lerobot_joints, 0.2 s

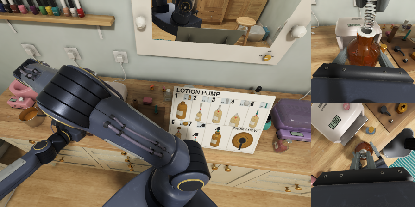R joints -48 58 -45 69 5 73 104, 546 -65 215, 0 -24 -97, -100 0 0, 17. L joints 33 81 53 99 0 -1 -95, 549 -67 103, 40 -86 -33, -91 -42 0, 78. Torso joints 583. Base. Head -42 53. Camera 29 -49 749, 45 -41 -80, -67 -74 0
{"right_j1.pos": -48.0, "right_j2.pos": 57.9, "right_j3.pos": -45.3, "right_j4.pos": 68.9, "right_j5.pos": 4.7, "right_j6.pos": 73.5, "right_j7.pos": 104.4, "right_grip.pos": 15, "left_j1.pos": 33.2, "left_j2.pos": 80.7, "left_j3.pos": 53.3, "left_j4.pos": 99.2, "left_j5.pos": 0.1, "left_j6.pos": -0.9, "left_j7.pos": -95.2, "left_grip.pos": 71, "t1.pos": 583.1, "forward.pos": 0.0, "left.pos": 0.0, "turn_left.pos": 0.0, "pan.pos": -42.3, "tilt.pos": 52.7}

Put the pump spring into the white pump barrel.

{"right_j1.pos": -48.1, "right_j2.pos": 58.3, "right_j3.pos": -45.1, "right_j4.pos": 68.5, "right_j5.pos": 4.8, "right_j6.pos": 73.7, "right_j7.pos": 104.8, "right_grip.pos": 8, "left_j1.pos": 33.2, "left_j2.pos": 80.7, "left_j3.pos": 53.2, "left_j4.pos": 99.2, "left_j5.pos": 0.1, "left_j6.pos": -1.0, "left_j7.pos": -95.2, "left_grip.pos": 65, "t1.pos": 583.2, "forward.pos": -0.2, "left.pos": 0.0, "turn_left.pos": 0.0, "pan.pos": -42.2, "tilt.pos": 52.7}
